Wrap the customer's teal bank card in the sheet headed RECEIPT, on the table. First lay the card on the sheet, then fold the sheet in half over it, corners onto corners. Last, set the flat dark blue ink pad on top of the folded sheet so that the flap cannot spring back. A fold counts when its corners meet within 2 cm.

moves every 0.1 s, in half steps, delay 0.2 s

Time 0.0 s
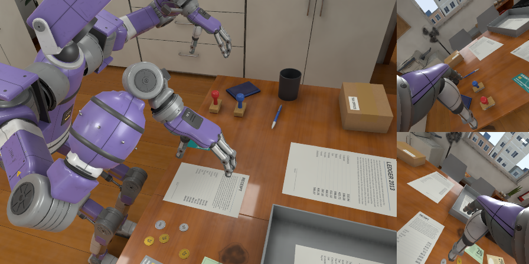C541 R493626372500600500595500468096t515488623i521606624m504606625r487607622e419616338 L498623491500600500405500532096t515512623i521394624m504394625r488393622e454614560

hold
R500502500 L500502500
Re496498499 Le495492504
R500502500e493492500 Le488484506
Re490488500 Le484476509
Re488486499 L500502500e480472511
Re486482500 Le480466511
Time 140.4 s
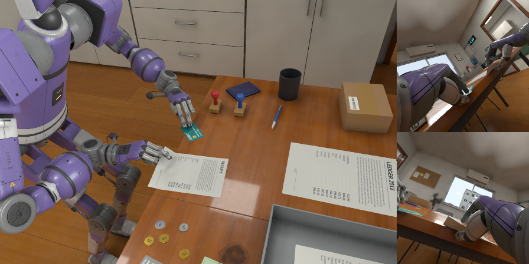C541 R460674420583555496552419472014t515526625i516568625m506543574r490540566e374653362 L475676463532568433471574561005t515465625i524446626m506444626r490460566e405637558

hold
Lt501487496r500500497
Lm499507497r500500497
Lr500500497
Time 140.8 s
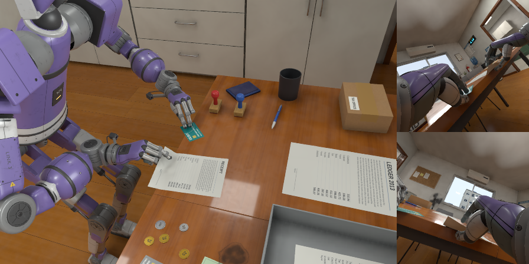C541 R460674420583555496552419472014t515526625i516568625m506543574r490540566e374653362 L475676463532567433471574561004t516463624i524446625m506444625r490460563e405637558

hold
Lr500499497
R500502500 L501500498502500501500
R500510500 L501488496505500503500
R501516498 L502472494507500505500r500499498
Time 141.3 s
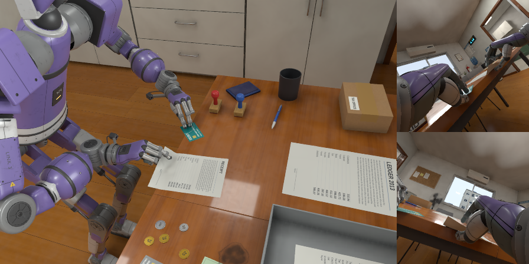C541 R460674420583555496552419472014t515526625i516568625m506543574r490540566e374653362 L475676463532567433471574561003t516463625i524446625m506444625r490459558e405637558

R498514489503496499500 L504458491
R495508475504490501500 L506450487
R495504465504486501500 L509442480502502501500t500491497i498505498r499499499
R499504463504488501500 L512440472504506501500
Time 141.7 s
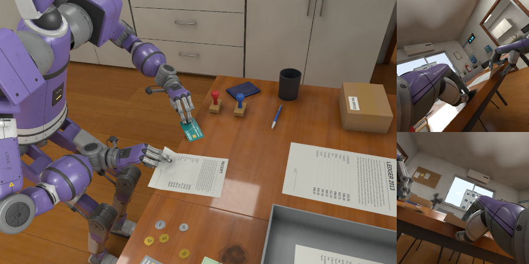C541 R460676417583555500553420473014t515526625i516568625m506543574r490540566e373651359 L476668461530570435469571563000t516459624i524446625m506446624r490458556e411631562

R499506473504492501500 L512444465504510501500i499506498m500504499
R499508487503496499500 L513454463505514503500
R499510494 L513460463506516502500
R499510497500498500500 L514470466506516502500
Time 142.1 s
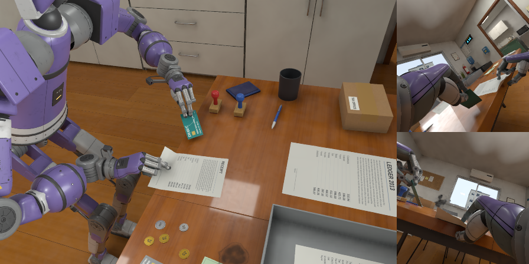C541 R459678412583555507555421474014t515526625i516568625m506543574r490540566e371646353 L478656454525573436473569567000t516459623i524447625m506447625r489457556e428621565

R500506500 L514476466505514503500
R500506500 L515476464504512501500
R500506500 L515478464504512501500
L516480455504516501500e563478465
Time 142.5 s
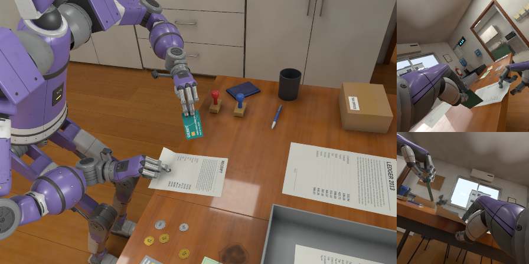C541 R459679412583555508555421474015t515526625i516568625m506543574r490540566e371646353 L481651446518575437479566573000t516459623i524447625m506447625r489457556e443612561

Ri499499500 L521482442504520501500
L523488431504522501500
Ri499498500 L526494423502524501500
R500502500 L526502416500526500500
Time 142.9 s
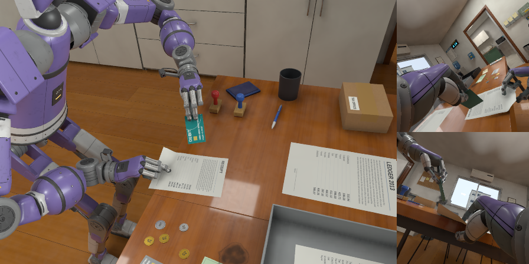C541 R459680412583555508555420475015t515526625i515569626m506543574r490540566e371646353 L484648435509578437489563577000t516459623i524447625m506447625r489457556e457609552

Ri500497499 L525512418498526499500
L525522422496526499500
Ri500496499 L521530434494522501500
L519534445494520501500
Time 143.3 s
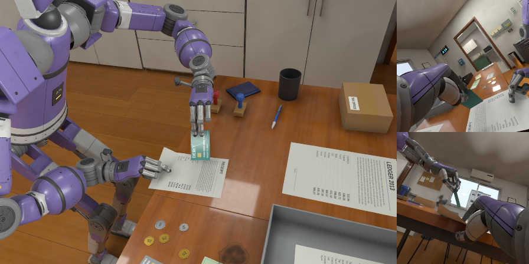C541 R459680412583555508555420474015t515526625i515569625m506543574r490540566e371646353 L489650417496577436505564577000t516459623i524447625m506447625r489457556e468617534

L513536456496518499500
Ri501495499 L511534466496514499500i498506497
L506520480496508499500
hold
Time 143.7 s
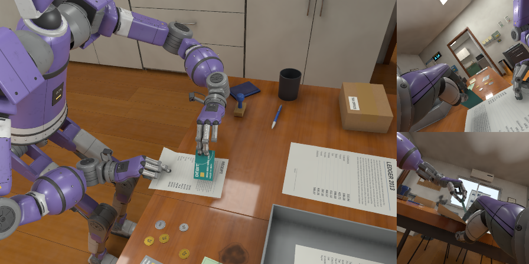C541 R459680412583555508555420474015t515526625i515569625m506543574r490540566e371646353 L491657407486574434515567573000t516459623i524448625m506447625r489457556e470626519

Ri500495499 L500500500500500500500
hold
Ri500494500 L502504501
L508518503497498501500
L514532505
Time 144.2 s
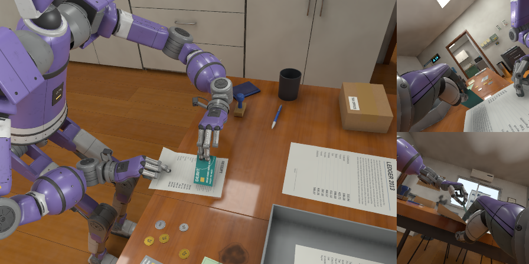C541 R459680412583555508555420474015t515526625i515568625m506543574r490540566e371646353 L492658406486574434516568572000t515459623i523448624m506447625r489457556e470627517

Ri501494499 L512530508503498499500
L507524515510498500500
Ri501494498 L503520517516500499500
L504518515518500498500
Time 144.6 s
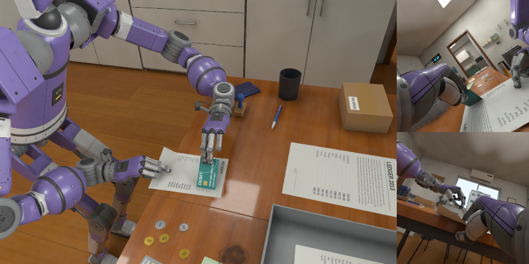C541 R459679412583555508555420474015t515526625i515568626m506543574r490540566e371646353 L494664407487574434515567573000t515459624i523448624m506447625r489457556e469629517

L504522512521500495500
L502522511523500494500
L500522507524500497500t501489497i499504499
L501520506524500497500t501490497i499503499m500504498
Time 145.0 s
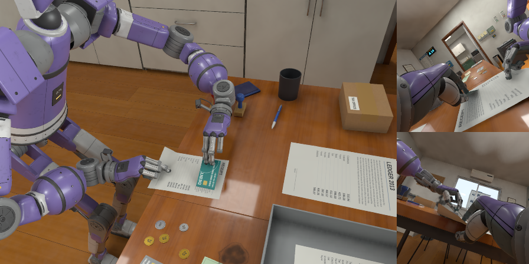C541 R459679412583555507555420474015t515526625i515567625m506543574r490540566e371646353 L495668411489583445516556581000t515462624i523448624m506446625r489457556e472623518

L501514503522500496500t500495499i500501500m500502500
L501506503522500496500t500497499i500500499m500502500
L501504506524500497500t500497499i500499500m500501500
L502500508525500495500t500502500i501496501m500497500r500502504
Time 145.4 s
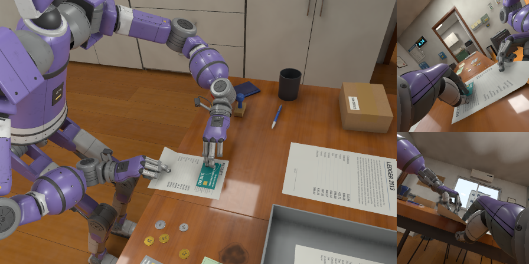C541 R459679412583555507555420474014t515526625i515567625m506543574r490540566e371646353 L495672413492591459518542589001t515463625i523449624m506445625r489457556e476616516

L503498509529500493500t500507500i501490501m500491500r501503506
L503498509531500494500t500502500i500495501m500497500r501503507
Ri500495499 L502496508529500496500t500506500i500492501m500494500r500501506
L502494508525500495500t500509500i500490500m500491500
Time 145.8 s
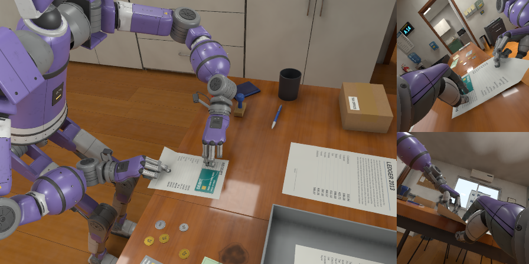C541 R459679412583555507555420474014t515526625i515567625m506543574r490540566e371646353 L495672415496597478519523595009t515466625i524442625m506441625r490460560e480604512

L501482516515498496500t500515500i500485500m500485500r500499503
L499474526t500514500i500486500m500486500
L499476550499496497500
L499484572501492496500
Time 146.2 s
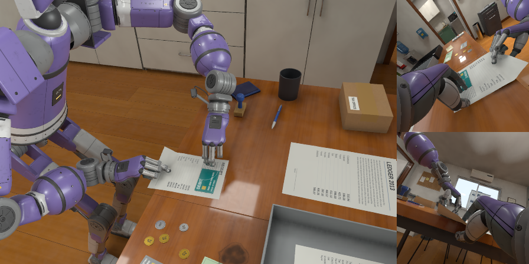C541 R459679412583555508555420474014t515526625i515567625m506543574r490540566e371646353 L496670419499600492518508598033t515477625i524429625m506429625r490460566e482595511

L498496584501492496500
L498504584501492496500
L498506569502494497500
L499506550501496498500
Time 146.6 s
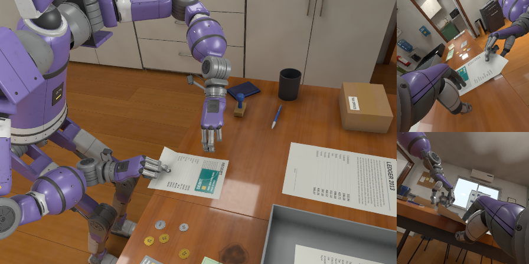C541 R459679412583555508555420474015t515526625i515567625m506543574r490540566e371646353 L496668434503600492514507599046t515484625i524423626m506423625r490459566e478592527

L500504524
L500502507
hold
hold
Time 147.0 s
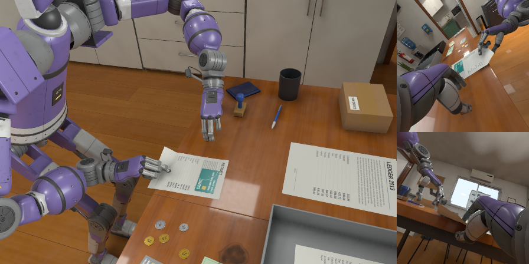C541 R459679412583555508555420475015t515526625i515567625m506543574r490540566e371646353 L496668443504600492511507599046t515484625i524423626m506423625r490459566e475592533

Li500499500
Lt516494500i501490500m500495501r500501501
Lt542472493i502469496m500480503r499500518
Lt552450477i503446481m500456498r497477546
Lt536435460i502451476m499441484r494426547
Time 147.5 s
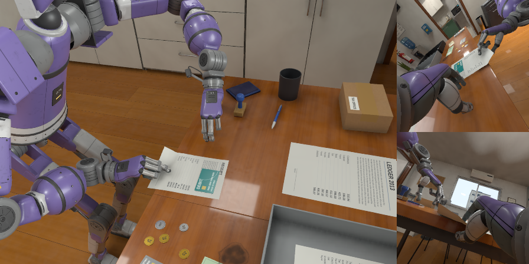C541 R459679412583555508555420474015t515526625i515567625m506543574r490540566e371646353 L496668443504600493511507599048t533476625i525411625m506416627r490461571e475592533

Ri501494499 Lt504438455i501469479m498452480r493400513
Lt486459470i500486487r495421485
Lt487481487i500493494m499489491
Lt492493496i500496496m500492492r500490491
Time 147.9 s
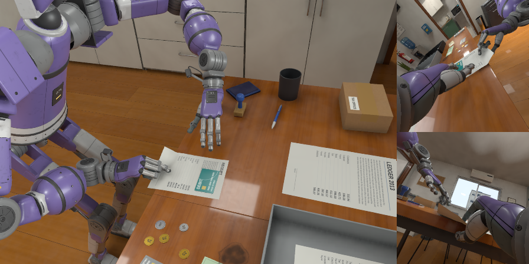C541 R459679412583555507555420474014t515526625i515567625m506543574r490540566e371646353 L496668443504600493511507599030t565403578i527361601m505355610r483366607e475592533

L501506498t496497499r500497497
L506530495501504498500r500498498
L510554490501506498500
L508558491500504500500t498500500r500499499
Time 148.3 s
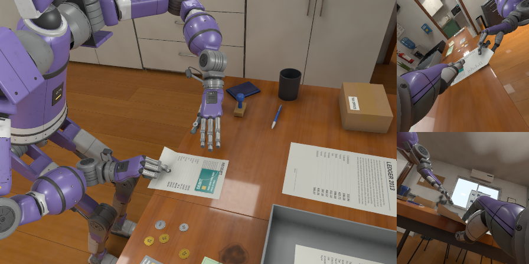C541 R459679412583555507555420474014t515526625i515567625m506543574r490540566e371646353 L496671443504600493513506599029t557396574i527357597m504347602r482356598e475593532

R500502500 L502550497t501500500
R499492502503506502500 L500540500t501500500
R499480504506510502500t500503500i500497500e504506505 L500530500t501500500
R495478504504508501500t500505499i500497499m500500499r500500499 L500516500
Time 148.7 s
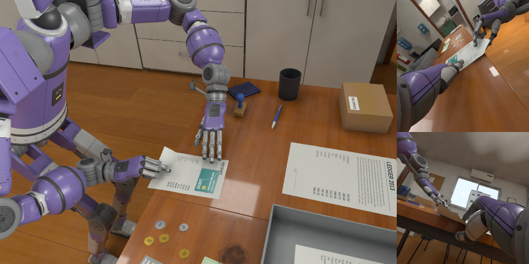C541 R459679412583555507555421473013t515526625i516565625m506543574r490540566e371646354 L497682441504600493514506599030t556396574i527357597m505346602r482355597e476600528

R493484500t500505499i500499500m500500498r500500498 Lt501501500
R491490499t500502500i500499500m500500501r500500501 Lm500504505
R491492499t500503501i500498501r500500501 Lt499500500m500505506
hold
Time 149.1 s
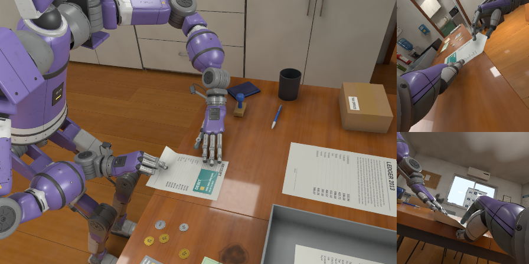C541 R458675412583556505554422469007t515531624i516562625m506543573r490540565e371646353 L497683441504600491514508599032t557397574i527356596m504344598r482355597e476602528

R496496499t500505500i500496500 Li500501501m500506507
R501498498t500506500i500495500 Lm500506508
Rt500506500i501495500 Lm500507508
R503498499t500505500i501495500 Li501501501m500508508
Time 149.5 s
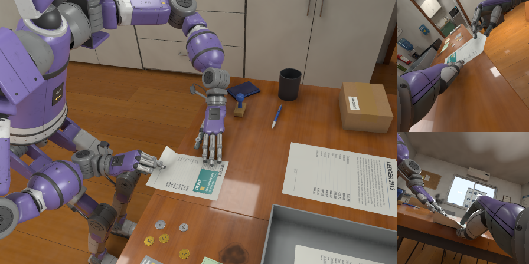C541 R457674412583555505554422470001t515535625i516559625m506543575r490540566e370645353 L497683441504600491514508599031t555396574i526357596m504344599r482355597e476602528

Rt500506500i501495500 Li500500501m500508508
R501500498t499506500i500495500 Lm500508509
Rt499506499i500495499 Lm500508509
Rt500507499i501493498 Li500500499m500509510
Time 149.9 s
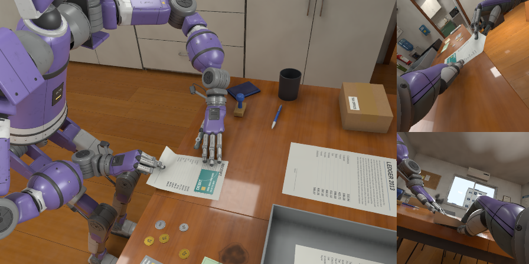C541 R457674412583555505554422469000t515540625i517554626m506543575r490540566e370645353 L497683441504599491514508599031t555396574i527356597m504345599r482355597e476602528

Rt500505498i501495498m500500499 Li500499499
Rt500506498i501493498m500500498r500500498 Li500500499
Rm500500497r500500497 Lm501510510
Rm500500497 Li500501501
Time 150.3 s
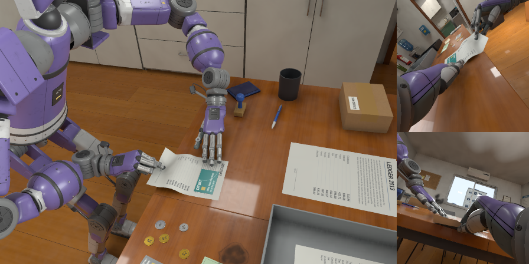C541 R457674412583555505554422469000t515541625i516554626m506543574r490540566e370645353 L497683441505599491514509599031t555396574i527356596m504345600r482355597e476602528

Rm500500497r500501498 Lm501510511
Rr500501498
Lm501510511
R503492499499498509500
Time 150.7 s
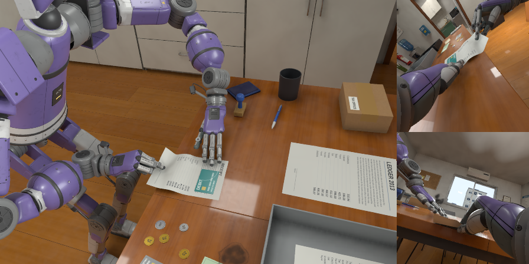C541 R457674412583555505554422470000t515540626i516553626m506543570r490541562e370645353 L497683441505599490514509599030t555396574i527357597m504345601r482355597e476602528

R506482499496494519500 Lm500511511
R515466496500496529500m500500499
R527454492504498532500
R535448492508498535500e542476478
